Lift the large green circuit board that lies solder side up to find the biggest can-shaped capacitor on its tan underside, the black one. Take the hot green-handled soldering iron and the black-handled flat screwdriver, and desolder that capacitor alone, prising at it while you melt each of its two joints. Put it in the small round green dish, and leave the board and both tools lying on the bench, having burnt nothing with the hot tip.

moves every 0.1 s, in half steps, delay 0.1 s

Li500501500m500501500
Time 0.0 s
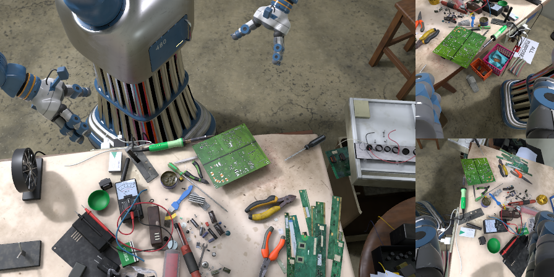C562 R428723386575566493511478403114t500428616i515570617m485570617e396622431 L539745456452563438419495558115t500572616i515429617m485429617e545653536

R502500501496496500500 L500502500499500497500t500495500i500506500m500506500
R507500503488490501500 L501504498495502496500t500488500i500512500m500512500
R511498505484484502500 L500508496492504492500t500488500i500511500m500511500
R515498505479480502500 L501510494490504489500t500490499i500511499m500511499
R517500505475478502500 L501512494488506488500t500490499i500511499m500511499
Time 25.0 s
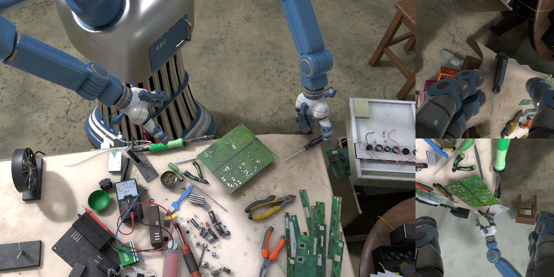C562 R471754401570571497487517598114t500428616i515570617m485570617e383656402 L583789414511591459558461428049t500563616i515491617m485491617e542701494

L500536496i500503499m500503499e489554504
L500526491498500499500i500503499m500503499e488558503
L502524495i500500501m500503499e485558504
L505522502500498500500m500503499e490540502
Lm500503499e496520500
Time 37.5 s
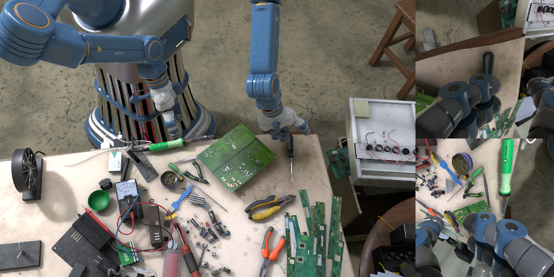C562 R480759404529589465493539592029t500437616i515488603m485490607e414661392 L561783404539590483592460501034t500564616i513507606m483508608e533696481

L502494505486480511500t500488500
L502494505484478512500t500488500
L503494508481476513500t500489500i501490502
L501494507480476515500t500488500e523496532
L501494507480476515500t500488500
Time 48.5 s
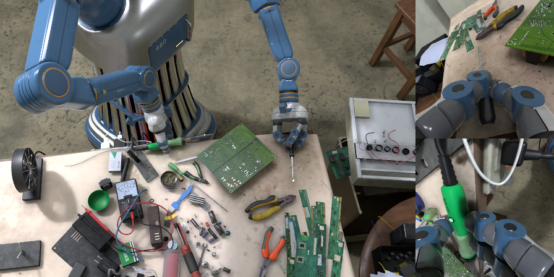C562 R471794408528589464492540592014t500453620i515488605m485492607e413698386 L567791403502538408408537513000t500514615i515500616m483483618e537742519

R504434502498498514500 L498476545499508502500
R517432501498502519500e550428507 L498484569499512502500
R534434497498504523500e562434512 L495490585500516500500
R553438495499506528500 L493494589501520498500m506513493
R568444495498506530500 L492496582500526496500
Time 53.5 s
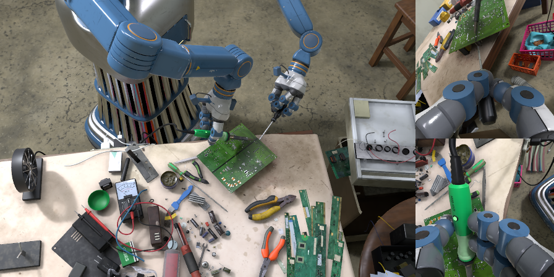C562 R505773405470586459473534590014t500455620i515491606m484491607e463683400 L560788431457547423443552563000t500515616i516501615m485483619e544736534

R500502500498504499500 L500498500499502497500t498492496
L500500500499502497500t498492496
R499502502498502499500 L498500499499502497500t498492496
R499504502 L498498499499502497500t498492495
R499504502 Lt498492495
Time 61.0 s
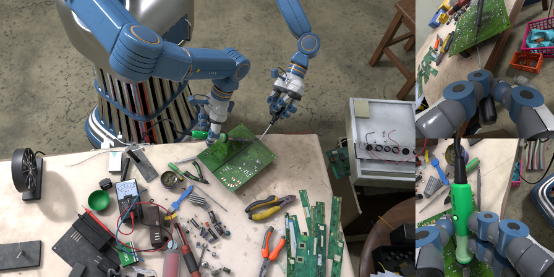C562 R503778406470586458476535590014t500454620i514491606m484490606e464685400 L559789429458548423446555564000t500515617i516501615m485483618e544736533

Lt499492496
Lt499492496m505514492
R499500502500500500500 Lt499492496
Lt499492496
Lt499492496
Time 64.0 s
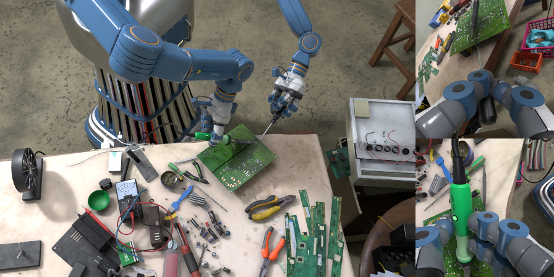C562 R505776404470586458476535590014t500454620i515491606m484491607e464685400 L560788430458548423446555564000t500515616i516501615m485483619e544735533

R496504500 L498500499t499492496
Lt499492496
Lt499492496
Lt499492496
Lt499492496
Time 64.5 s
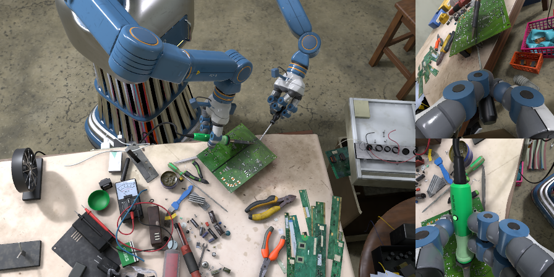C562 R505777404470586458476535590014t500454620i515491606m484491606e464685400 L559788429458548423446555564001t500515617i516501615m485483619e544735533

L499498502t499492496
R499500502 L500498504t499492495
L499498506t499492495
L498498505t499492496
R499498502 L496496505t499492496
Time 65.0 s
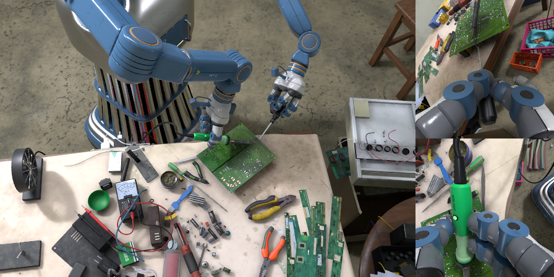C562 R505777404470586458476535590014t500454620i514491606m484490606e464686400 L559788430458548423446555564000t500515616i516501615m485483619e544735534

R498498504 L495496502t499492496
L496498500t499492496
R497500501 L496500498t499492496
R497500501 L496500498t499492496
Lt499492496
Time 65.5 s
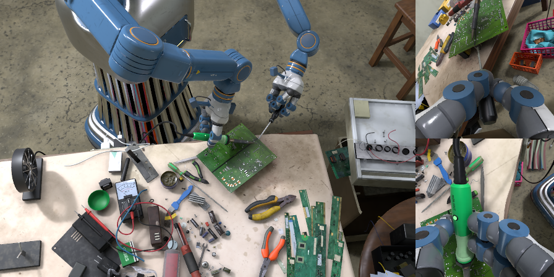C562 R504777404470586458476535590014t500454620i514491606m484490606e464685400 L558788430458548423446555564001t500515617i516501615m485483619e544735535

Lt499492495
Lt499492495
Lt499492496
Lt499492496m505515491
Lt499492496
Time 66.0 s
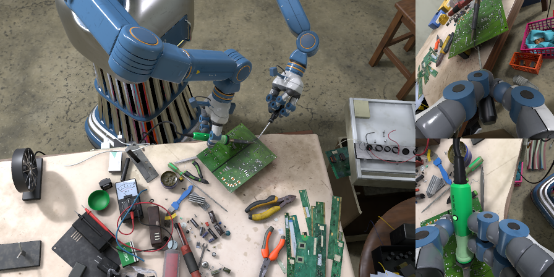C562 R504777404470586458476535590014t500454620i514491606m484490606e464685400 L558788430458548423446555564001t500515617i516501615m485483619e544735535

R502500501 Lt499492496
Lt499492496
Lt499492496
Lt499491496
Lt499491496
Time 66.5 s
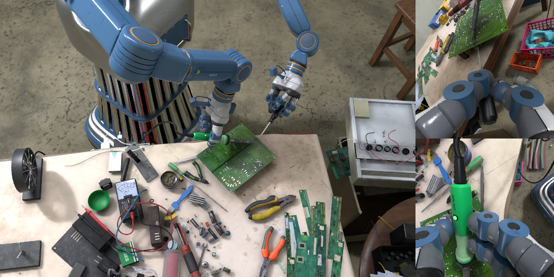C562 R505777404470586458476535590014t500454620i514491606m484490606e464686400 L558788430458548423446555564001t500515617i516501615m485483618e544735535

Lt499492495
Lt499492495
Lt499492495m505514492
Lt499492496
Lt499492496
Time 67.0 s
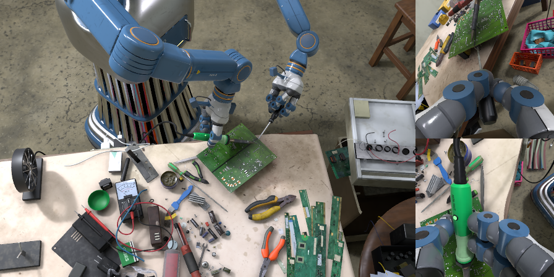C562 R505777404470586458476535590014t500454620i514491606m484490606e464686400 L558788430458548423446555564000t500515617i516501615m485483618e544735535

Lt499492496
Lt499491495
Lt499491495
Lt499491495
Lt499492496
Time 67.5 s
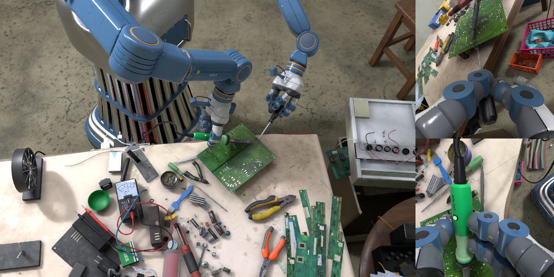C562 R505777404470586458476535590014t500454620i514491606m484490606e464686400 L558788430458548423446555564000t500515617i516501615m485483618e544735535

Lt499492496
Lt499492496
Lt499491495
Lt499491495
Lt499491495
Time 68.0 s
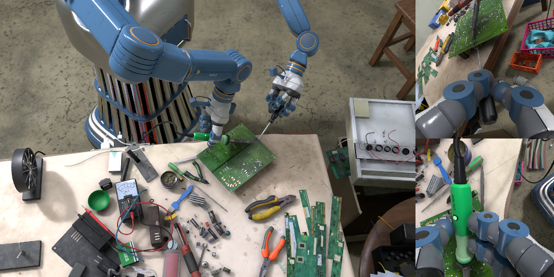C562 R505777404470586458476535590014t500454620i514491606m484490606e464686400 L558788430458548423446555564000t500515617i516501615m485483618e544735535

Lt499492496
Lt499492496
Lt499492496
Lt499491495
Lt499491495
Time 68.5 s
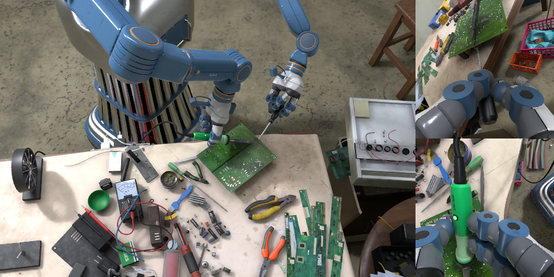C562 R505777404470586458476535590014t500454620i514491606m484490606e464686400 L558788430458548423446555564001t500515617i516501615m485483618e544735535

Lt499491495
Lt499492495
Lt499492495
Lt499492496
Lt499492496
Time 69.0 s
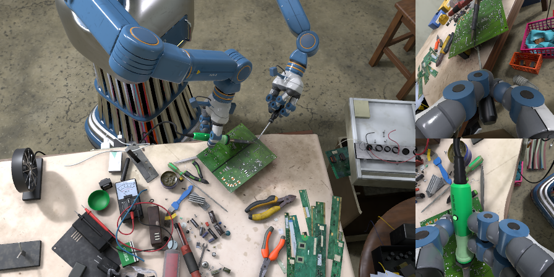C562 R505777404470586458476535590014t500454620i514491606m484490606e464686400 L558788430458548423446555564000t500515616i516501615m485483618e544735535

Lt499492496
Lt499491496
Lt499491496
Lt499492495
Lt499492495m505515491
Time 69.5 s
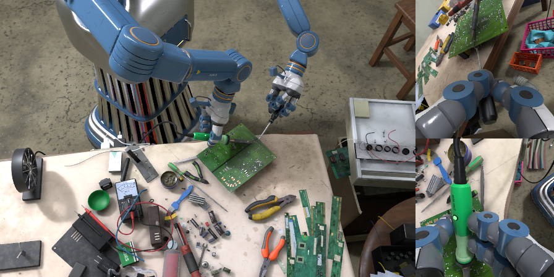C562 R505777404470586458476535590014t500454620i514491606m484490606e464686400 L558788430458548423446555564000t500515617i516501615m485483619e544735535

Lt499492495
Lt499492496
L498498499t499492496
R499500502 Lt499492496
Lt499491495
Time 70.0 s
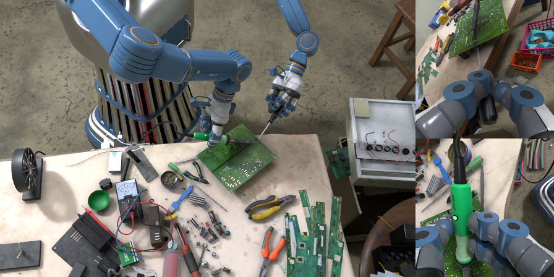C562 R505777404470586458476535590014t500454620i514491606m484490606e464686400 L558788430458548423446555564001t500515617i516501615m485484618e544735535

Lt499491495
Lt499491495
L499500497t499491496
Lt499492496
Lt499492496m505514492
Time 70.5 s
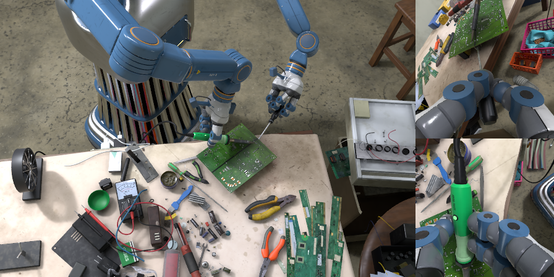C562 R505777404470586458476535590014t500454620i514491606m484490606e464686400 L558788430458548423446555564000t500515617i516501615m485484618e544735535

R501500503 Lt499492495
Lt499492495
Lt499492495
R500500500 Lt499492496
Lt499492496
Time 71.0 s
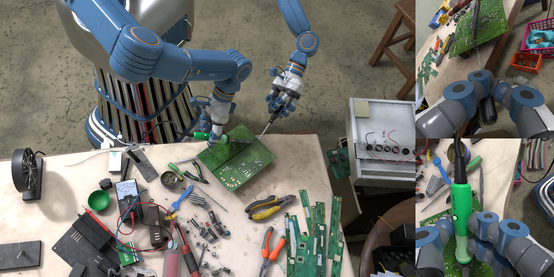C562 R505778405470586458476536590014t500454620i514491606m484490606e464686400 L558788430458548423446555564000t500515616i516501615m485484618e544735534

L498498499t499492496
Lt499491496
L498500499t499491496
Lt499491495
R501500503 Lt499492495
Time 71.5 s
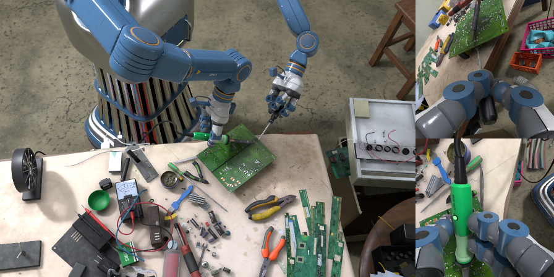C562 R505778404470586458476536590014t500454620i514491606m484490606e464686400 L558788430458548423446555564000t500515617i516501615m485483618e544735535

Lt499492495
Lt499492495
R500500500 Lt499492496
Lt499492496
Lt499492496
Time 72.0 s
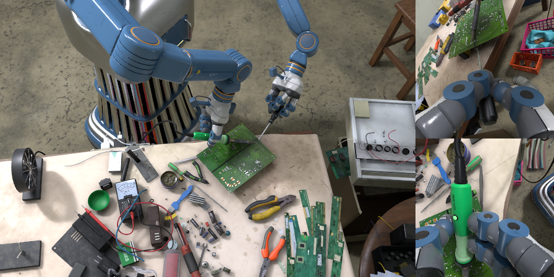C562 R505778405470586458476536590014t500454620i514491606m484490606e464686400 L558788430458548423446555564000t500515617i516501615m485484618e544735535

R500498500 Lt499491496
L500500500t499491495
R500498500 Lt499491495
L500498500t499492495
Lt499492495
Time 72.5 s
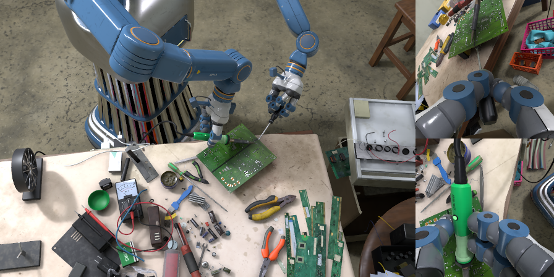C562 R505778404470586458476535590014t500454620i514491606m484490606e464686400 L558788430458548423446555564000t500515617i516501615m485483618e544735534

Lt499492495
Lt499492496
Lt499492496
Lt499491496
Lt499491495
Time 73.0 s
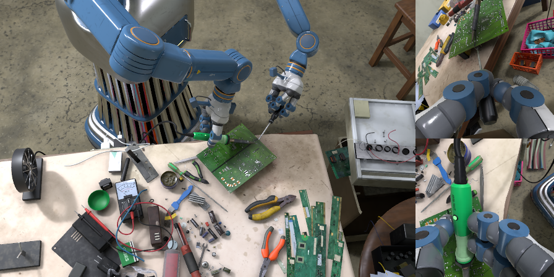C562 R505778404470586458476535590014t500454620i514491606m484490606e464686400 L558788430458548423446555564001t500515617i516501615m485484618e544735534

Lt499491495
Lt499491495
Lt499492495
Lt499492495
Lt499492495
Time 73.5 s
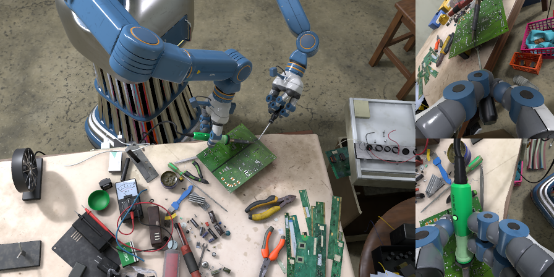C562 R505778404470586458476535590014t500454620i514491606m484490606e464686400 L558788430458548423446555564000t500515617i516501615m485484618e544735534

Lt499492496
Lt499492496
L498500499t499491496
R499500502 Lt499491495
Lt499491495
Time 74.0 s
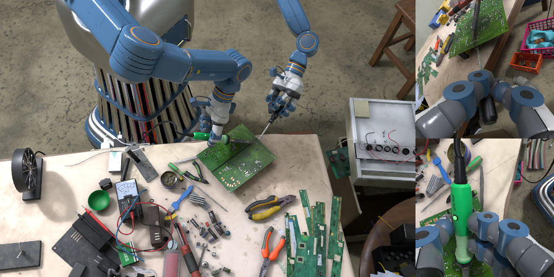C562 R505778404470586458476535590014t500454620i514491606m484490606e464686400 L558788430458548423446555564000t500515617i516501615m485484618e544735534

Lt499492495
Lt499492496
Lt499492496
L499498497t499492496
Lt499491495
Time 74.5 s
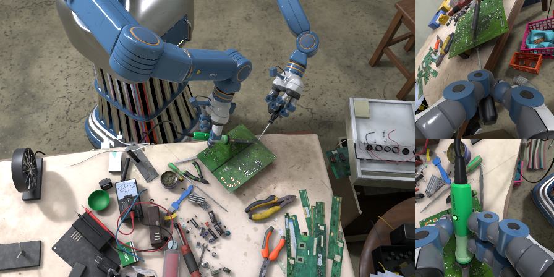C562 R504778405470586458476536590014t500454620i514491606m484490606e464686400 L558788430458548423446555564000t500515617i516501615m485484618e544735534

Lt499491495
R501500503 L498500499t499491495
Lt499491496
Lt499492496
Lt499492495
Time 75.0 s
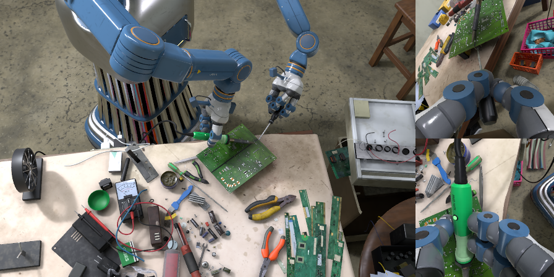C562 R505778405470586458476536590014t500454620i514491606m484490606e464686400 L558788429458548423446555564000t500515617i516501615m485484618e544735534

L497500497t499491495
Lt499492495
Lt499492496
Lt499492496
Lt499492496
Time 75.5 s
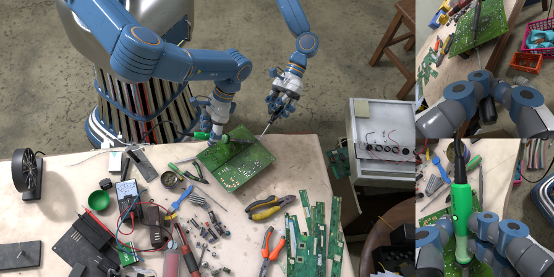C562 R505778405470586458476535590014t500454620i514491606m484490606e464686400 L558788429458548423446555564000t500515617i516501615m485484618e544735534

Lt499491495
R499500502 Lt499491495
L498500499t499491495
Lt499491495
Lt499491495
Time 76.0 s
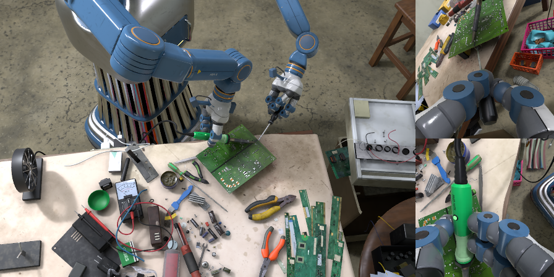C562 R505778405470586458476535590014t500454620i514491606m484490606e464686400 L558788429458548423446555564000t500515617i516501615m485484618e544735534

Lt499491495
Lt499491495
Lt499491495
Lt499491495
Lt499491495
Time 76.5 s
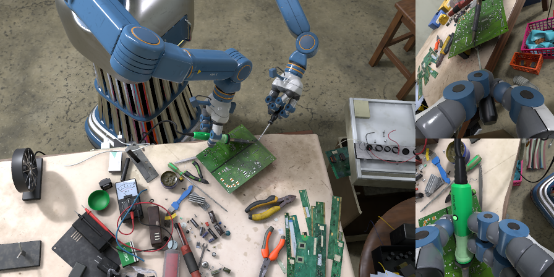C562 R505778405470586458476536590014t500454620i514491606m484490606e464686400 L558788429458548423446555564000t500515617i516501615m485484618e544735534

Lt499491495
Lt499491495
R498498499 L499498502t499491495
R499498497 Lt499491495
Lt499491495
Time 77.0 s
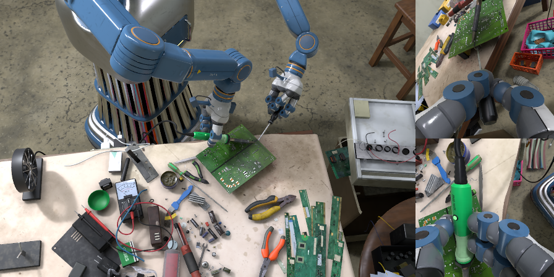C562 R505778405470586458476535590014t500454620i514491606m484490606e464686400 L558788429458548423446555564000t500515617i516501615m485484618e544735534

L502500501t499491495
Lt499491495
Lt499491495
Lt499491495
R500496500 Lt499491495
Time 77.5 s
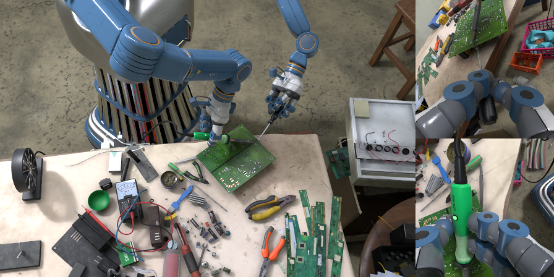C562 R505778405470586458476535590014t500454620i514491606m484490606e464686400 L558788429458548423446555564000t500515617i516501615m485484618e544735534

R502490501 Lt499491495
R504484502 Lt499491495
R504482500 Lt499491495
R500486500 Lt499491495
R494492499 Lt499491495m506514492
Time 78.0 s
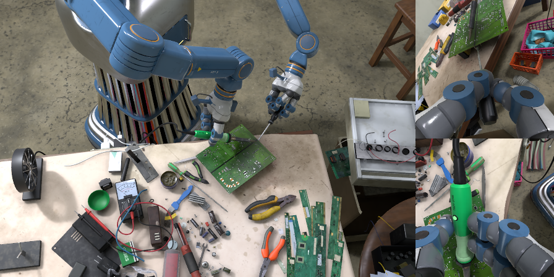C562 R505775404470586458476535590014t500454620i515491606m484490606e464684400 L558788429458548423446555564000t500515617i516501615m485484618e544735534

R489498500 Lt499491495
R491500500 Lt499491495
R496502500 Lt499491495
R497504501 Lt499491495
R499504502 Lt499491495
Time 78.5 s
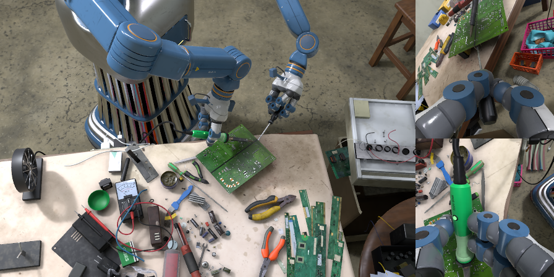C562 R504775404470586458476535590014t500454620i515491606m484490606e463683400 L558788429458548423446555564000t500515617i516501615m485483618e544735534

R499502502 Lt499491495
R499504502 Lt499491495
R497506501 Lt499491495
R496506500 Lt499491495
R496506500 Lt499491495
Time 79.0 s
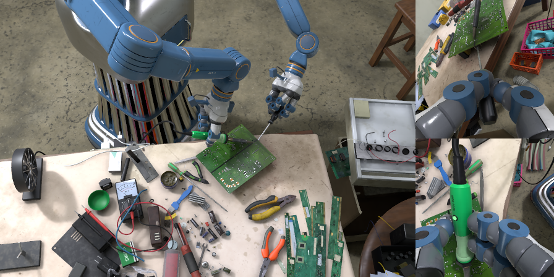C562 R503776405470586458476535590014t500454620i515491606m484490606e463684400 L558788429458548423446555564000t500515617i516501615m485483618e544735534

R496504500e495508496 Lt499491495
Lt499491495
Lt499491495
Lt499491495
Lt499491495
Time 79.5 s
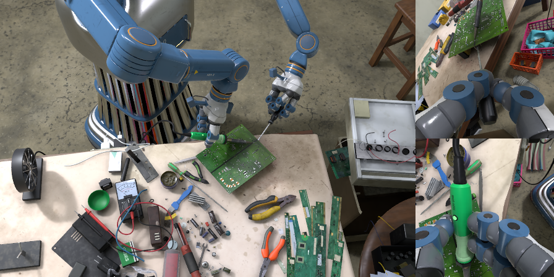C562 R503777405470586458476535590014t500454620i515491606m484490606e463685399 L558788429458548423446555564000t500515617i516501615m485483618e544735534

Lt499491495
R502500501 Lt499491495
Lt499491495
R502500501 Lt499491495
Lt499491495
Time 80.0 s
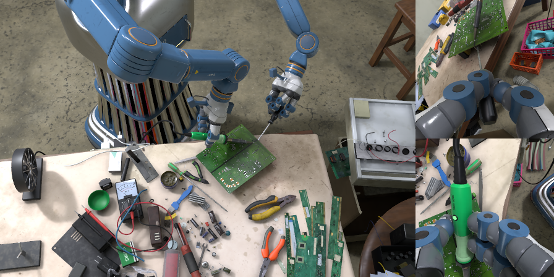C562 R503777405470586458476535590014t500454620i515491606m484490606e463685399 L558788429458548423446555564000t500515617i516501615m485483618e544735534

Lt499491495
R500498500 Lt499491495
Lt499491496
Lt499491496m505514492
Lt499491495
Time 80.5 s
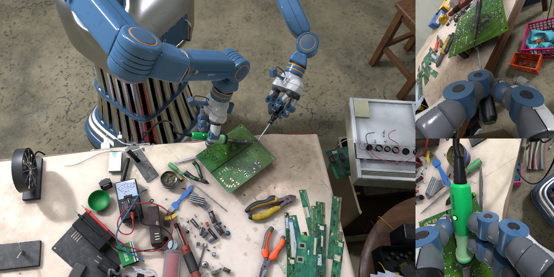C562 R503777405470586458476535590014t500454620i515491606m484490606e463685400 L558788429458548423446555564000t500515617i516501615m485483618e544735534

Lt499491495
Lt499491495
Lt499492495
Lt499492495
Lt499492495
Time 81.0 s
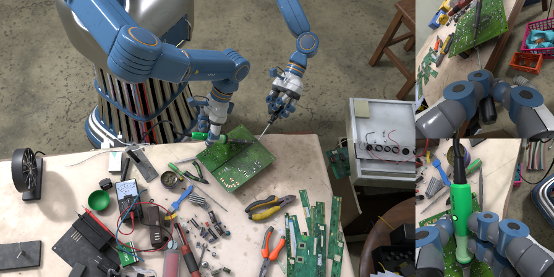C562 R503777404470586458476535590014t500454620i515491606m484490606e463685400 L558788429458548423446555564000t500515617i516501615m485483619e544735534

Lt499492495
Lt499492496
Lt499492496
Lt499492496
Lt499491495
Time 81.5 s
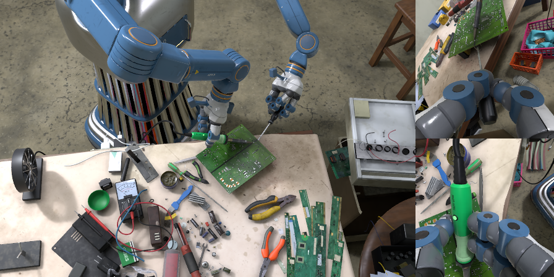C562 R503777405470586458476535590014t500454620i515491606m484490606e463685400 L558788429458548423446555564001t500515617i516501615m485483619e544735534

Lt499491495
Lt499491495
Lt499491495
Lt499491495
Lt499491495
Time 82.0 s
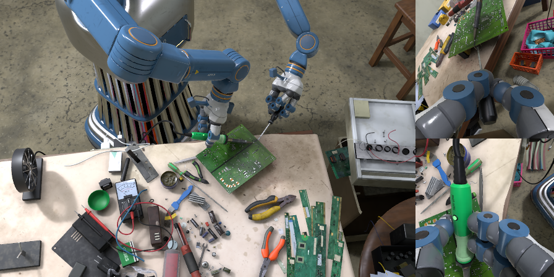C562 R503777404470586458476535590014t500454620i515491606m484490606e463685400 L558788429458548423446555564000t500515617i516501615m485483619e544735534

Lt499491495
Lt499491495
Lt499491495
Lt499491495
Lt499491495
